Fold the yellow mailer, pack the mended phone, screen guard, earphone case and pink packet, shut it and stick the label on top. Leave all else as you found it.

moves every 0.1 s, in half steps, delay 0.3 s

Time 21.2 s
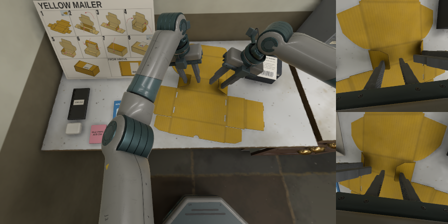C568 R547649341467594506592534482045e629581275 L524650346533594494592466482045e473596269

hold
hold
hold
R504494498500500498500 L496498498500500502500
R522466494497500490500 L478470502503500510500
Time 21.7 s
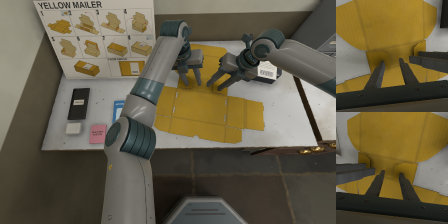C568 R546655341467594507592534482045e627584274 L525654345533594494592466481045e475598269

R543434489496500478500 L456436505504500522500
R565412483494500468500 L433412509506500532500
R582410474493500462500 L416410507507500538500
R593432457493500466500e532434503 L399432494507500534500
R600456440494500474500 L388456479506500526500
R600480422497500484500 L381480463
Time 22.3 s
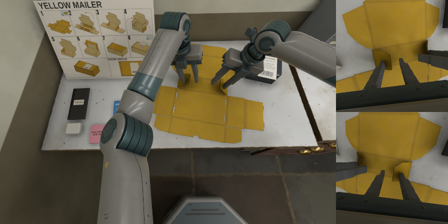C568 R551648340475597505595526481045e628578275 L520648347525597495595475481045e473594270

R597496410 L378496453
R595510406 L380510449
R595522404498500498500 L382522449
R593534406 L382534451e410522451
R589546411 L388544453
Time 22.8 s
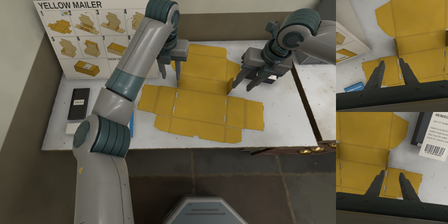C568 R568639331490599503598510481045e642570273 L501639344509600499598491480045e458591267

R573568428e575532456 L409566461
R552582448 L434582471
R530570468 L463568483
L481542491
hold
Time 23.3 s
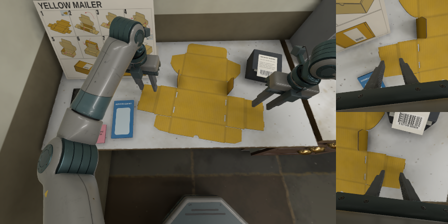C568 R587646312492600503598509481045e664574263 L476647334509600499598491480045e440597257

R502504496
hold
hold
hold
R500498498
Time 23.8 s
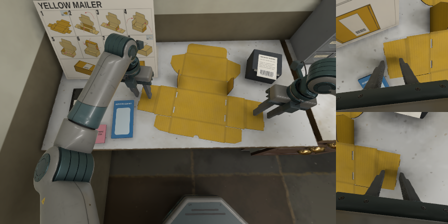C568 R591655308492600502598509481045e668578261 L471656332509600499598491480045e437601253

L500498500
R498498498
hold
hold
R500498498
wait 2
